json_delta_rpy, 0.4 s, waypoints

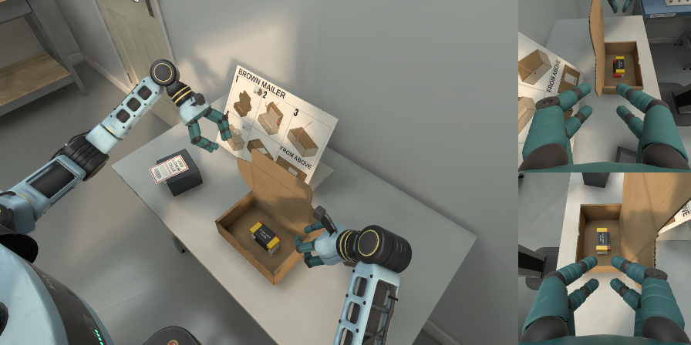R 550 -168 192, 0 65 -76, 100 0 0, 17, tips 19 -17 130, 19 16 130, -19 16 130, -19 -17 130. L 589 189 249, 7 -73 -68, -100 -3 -7, 32, tips 19 23 131, 19 -26 131, -19 -26 131, -19 26 131. Base. Camera 259 -343 852, 42 47 -77, 71 -71 -5

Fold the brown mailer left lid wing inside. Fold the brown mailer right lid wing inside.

{"right": {"position": {"x": 62.5, "y": -30.8, "z": 25.1}, "rotation": {"roll": -2.6, "pitch": 0.2, "yaw": 0.1}, "grip": 0.20, "thumb": {"thumb_x": 0.0, "thumb_y": -2.0, "thumb_z": 1.0}, "index": {"index_x": 0.0, "index_y": 3.0, "index_z": 1.0}, "middle": {"middle_x": 0.0, "middle_y": 3.0, "middle_z": 1.0}, "ring": {"ring_x": 0.0, "ring_y": -3.0, "ring_z": 1.0}}, "left": {"position": {"x": 27.8, "y": -32.7, "z": -31.8}, "rotation": {"roll": 8.5, "pitch": 4.4, "yaw": -0.9}, "grip": 0.10, "thumb": {"thumb_x": 0.0, "thumb_y": -11.1, "thumb_z": -3.0}, "index": {"index_x": 0.0, "index_y": 16.6, "index_z": -4.1}, "middle": {"middle_x": 0.0, "middle_y": 16.6, "middle_z": -4.1}, "ring": {"ring_x": 0.0, "ring_y": -16.7, "ring_z": -4.0}}, "base": {"forward": -0.2, "left": 0.0, "turn_left": 0.0}}
